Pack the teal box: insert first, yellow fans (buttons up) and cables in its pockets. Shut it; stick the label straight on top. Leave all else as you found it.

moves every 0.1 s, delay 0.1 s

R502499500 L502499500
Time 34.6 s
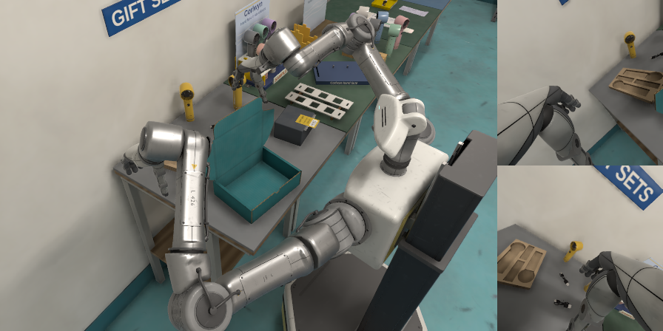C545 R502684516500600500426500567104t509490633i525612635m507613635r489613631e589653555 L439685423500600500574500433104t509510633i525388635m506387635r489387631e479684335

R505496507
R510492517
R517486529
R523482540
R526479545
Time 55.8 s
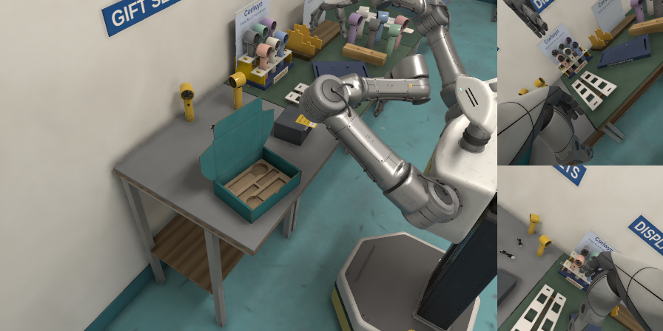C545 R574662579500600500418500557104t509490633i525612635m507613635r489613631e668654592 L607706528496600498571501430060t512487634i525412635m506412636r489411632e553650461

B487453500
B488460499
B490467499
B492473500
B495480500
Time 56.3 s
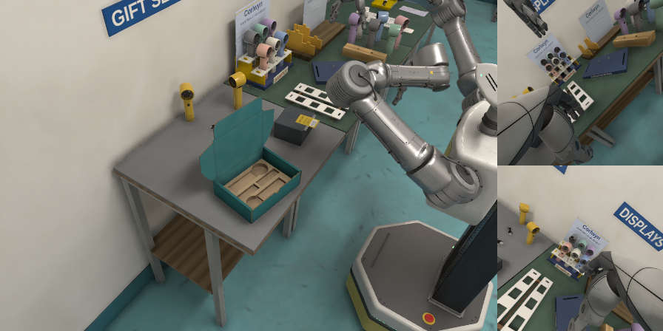C545 R594662596500600500418500557104t509490633i525612635m507613635r489613631e689654609 L628706545496600498571501430060t512487634i525412635m506412636r489411632e574650479

B497488500
hold
hold
L500499498
hold
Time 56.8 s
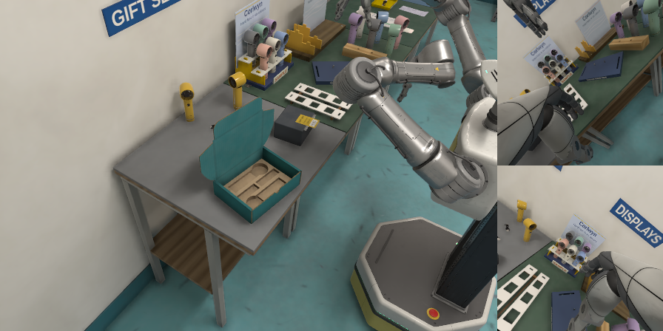C545 R597662598500600500418500557104t509490633i525612635m507613635r489613631e691654611 L631706547497600498571501430060t512487634i525412635m506412636r489411632e576650481

hold
hold
hold
hold
Li499498500m500501499
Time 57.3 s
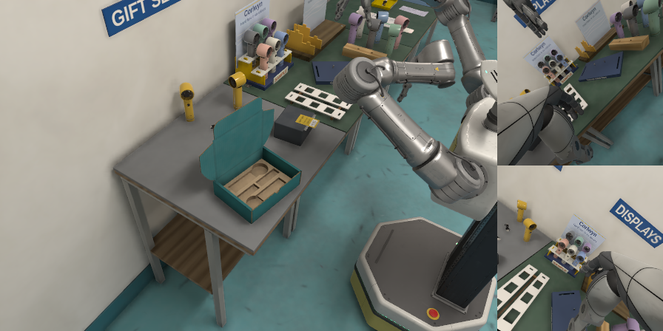C545 R597662599500600500418500557104t509490633i525612635m507613635r489613631e692655611 L631706548497600498571501430060t512487634i525412635m506412636r489411632e576650481

Lt499505501i498493501m499512495r500507498
Lt498513501i495484501m499532478r499526488
Lt497519499i494483500m500538458r500544463
Lt497517498i493485498m501526454r500536447
Li496492498m501510472r502517455
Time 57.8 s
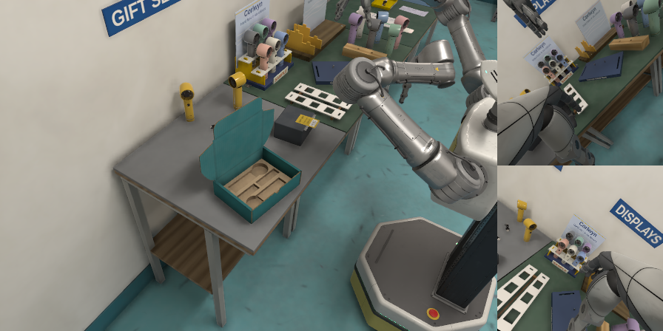C545 R597662599500600500418500557104t509490633i525612635m507613635r489613631e692655611 L631706548497600498571501430066t510503634i519394636m506449603r488449607e576650481

Lr501501480
Lm500500495r501500494
Lr500500497
L494500499t501494501i500503501
L482501499500499500500t502491501i500507501
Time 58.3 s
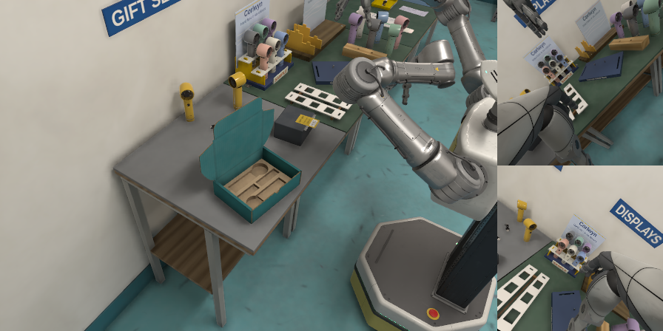C545 R597662599500600500418500557104t509490633i525612635m507613635r489613631e692655611 L631706548497600498571501430074t509510633i516388634m506453581r490457573e576650481

L468503497499498499500t502489501i500509501
L456504496499497499500t502489500i500510500
L449504495t502490498i500510500
L447503495499498500500t502490495i500510497
L448501494499498500500t502491492i499510493
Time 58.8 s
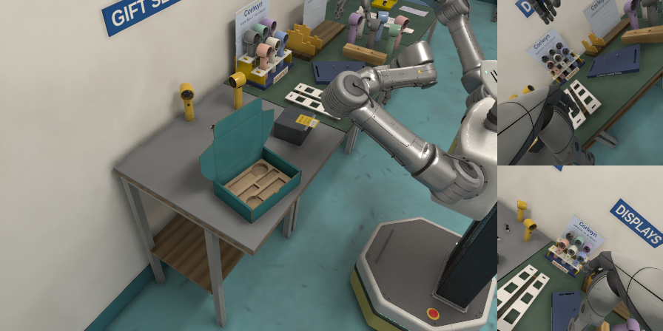C545 R597662599500600500418500557104t509490633i525612635m507613635r489613631e692655611 L613708547498600496573499432051t511494634i517402636m506453580r489457571e566656470

L448500493499498501500t503491490i500510490
L448500492500498501500t502491493i500510491
L448500491500498501500t502490496i501510495
L448499491t501492499i501510498
L448499491499499502500i501506500e491509472
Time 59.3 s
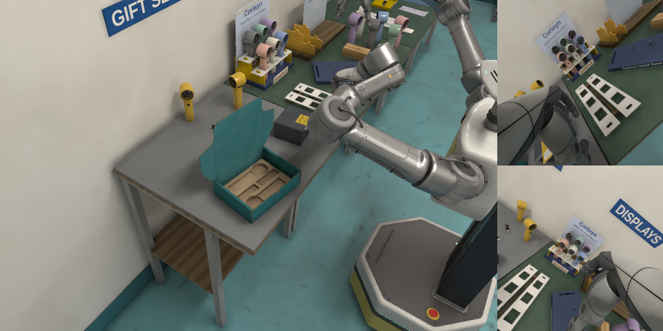C545 R597662599500600500418500557104t509490633i525612635m507613635r489613631e692655611 L582709543498600494576498435025t515477622i517421624m506453580r489457571e555665450

L449499490i500505500e493508475
L449498490500499502500t500498500i500503500e494509477
L449497490500498502500t500499500i500501499e494509479
L448498490t500497498i502509497m500500499r500500499e495510482
L448500491500498502500t500499500i500501500m501500500r500500501e496509485
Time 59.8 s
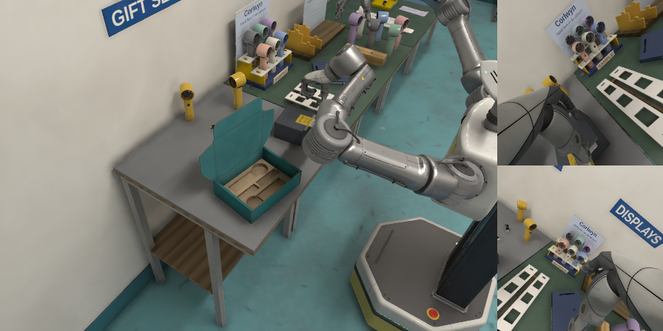C545 R597662599500600500418500557104t509490633i525612635m507613635r489613631e692654611 L554708538496600493577498436018t516473622i518426623m506453580r489457571e552669438

L449501491t500497500i500502500r500500501
L449502491501497501500t501490498i501506498m500500498r500500498
L449503492501497501500t500499500i499499500m500500501r500500499
L449506492501496501500m500500501
L449508492502495500500i499495502r500500501
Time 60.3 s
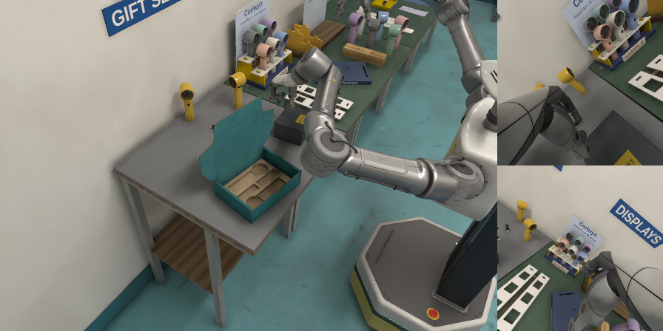C545 R597662599500600500418500557104t509490633i525612635m507613635r489613631e692655611 L525710534496600492580499439009t517468621i518431622m507453579r489457570e550674433

L450512493504493499500r500500501
L451516495505491499500e497513503
L458519496504491499500
L470517498504492499500
L483512500504494499500
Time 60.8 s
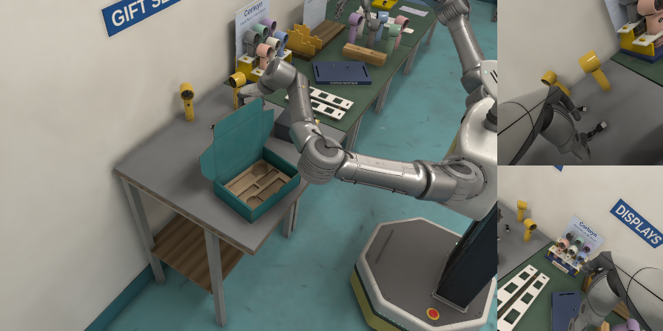C545 R597662599500600500418500557104t509490633i525612635m507613635r489613631e692654611 L502717531499600497586499450014t516471622i518428624m507453580r489457571e549679433

L494505501
L500500500
hold
hold
hold
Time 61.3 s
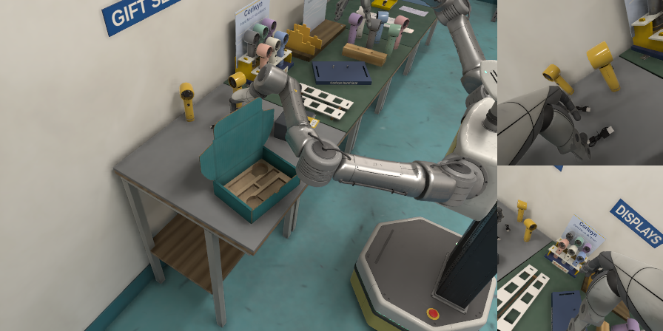C545 R597662599500600500418500557104t509490633i525612635m507613635r489613631e692654611 L497720531500600500589500454014t516471622i518428624m507453580r489457571e549682434

hold
L502499501
hold
L502499500
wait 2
L501507499
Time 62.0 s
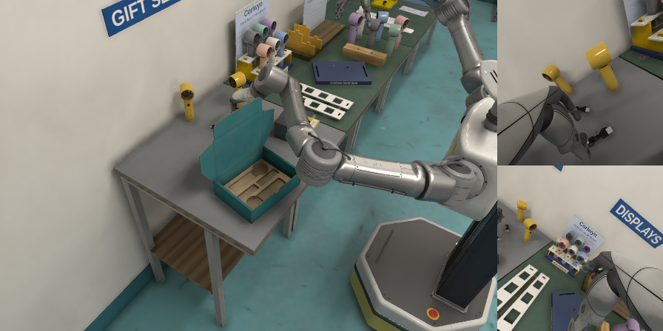C545 R597662599500600500418500557104t509490633i525612635m507613635r489613631e692654611 L497720531500600500589500454014t516471622i518428624m507453580r489457571e549682434

L501516498
L501525498
L501529498
L502529499499499500500
L502525499
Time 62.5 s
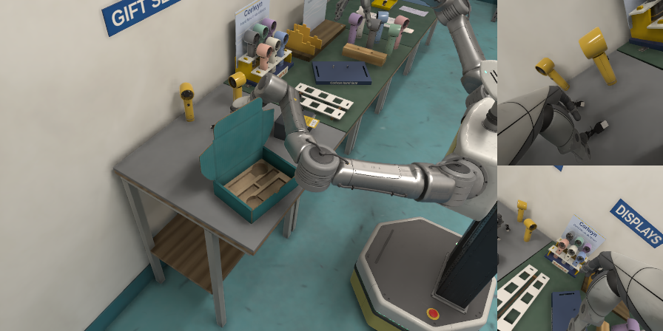C545 R597662599500600500418500557104t509490633i525612635m507613635r489613631e692654611 L498730531500600500589500454014t516471622i518428624m507453580r489457571e548687433

L501517500500500500500
L501511499
L501504499
hold
hold
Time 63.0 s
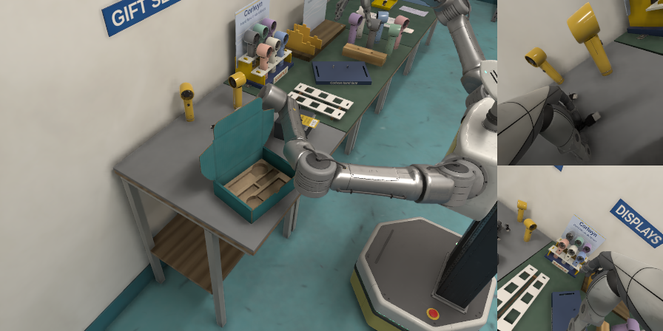C545 R597662599500600500418500557104t509490633i525612635m507613635r489613631e692654611 L498739531500600500589500455014t516471622i518428623m507453580r489457571e547692433

Lt500499500i500501500
Lt501495500i501505500
hold
Lt501495500
Lt501496500i500504500
Lt501496500i500504500
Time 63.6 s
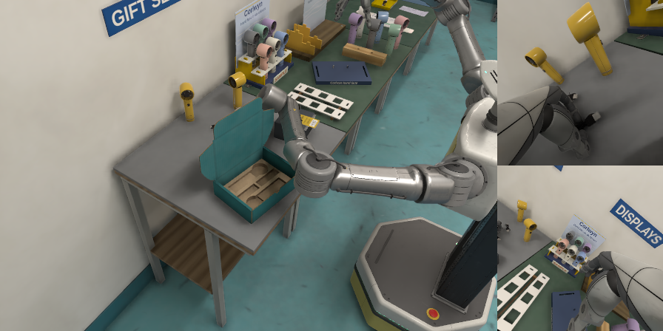C545 R597662599500600500418500557104t509490633i525612635m507613635r489613631e692654611 L498739531500600500589500455006t517465622i519433623m507453580r489457571e547692433

Lt501496500
Lt500496501i500504501
Lt500496501i500504501
Lt501495500
Lt501494499i501505500
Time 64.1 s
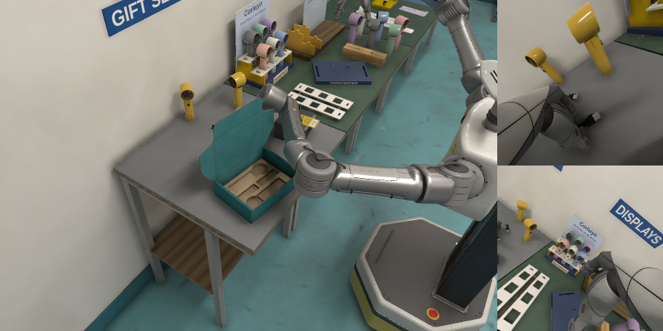C545 R597662599500600500418500557104t509490633i525612635m507613635r489613631e692654611 L498739531500600500589500455000t518460623i519438624m507453580r489457571e547692433

Lt500498499i500501500
Lt500497498i500503498m500500499r500500499
Lt501495498i501505497m500500497r500500497
Lm500500496
Lr500500497
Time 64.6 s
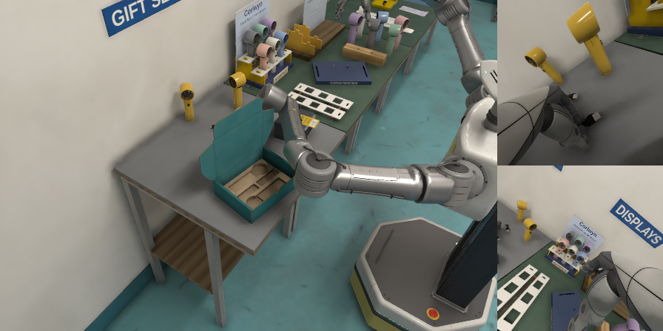C545 R597662599500600500418500557104t509490633i525612635m507613635r489613631e692655611 L498739531500600500589500455000t518458622i519439623m507453578r489456569e547692433

Lt500495498m500500497r500500497
Lt500495498m500500497
Lt500495498m500500497r500499498
L500499500
L500494500t501493498i501506498m500500497r500499498e501494502
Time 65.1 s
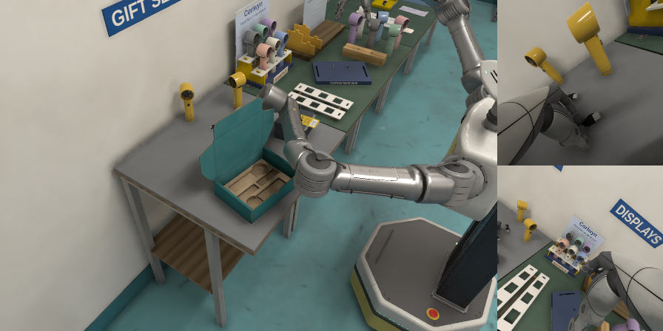C545 R597662599500600500418500557104t509490633i525612635m507613635r489613631e692654611 L498739531500600500589500455000t518458622i519439623m507453574r489456566e547692433

L501486499t501493498r500499497e501492502
L503475498t500496498i500503499m500499497e501490503
L507469497499501500500t500497498i500502499m500499499e502486501
L516466494499503499500e503481496
L526468490498504498500m500500501r500500501
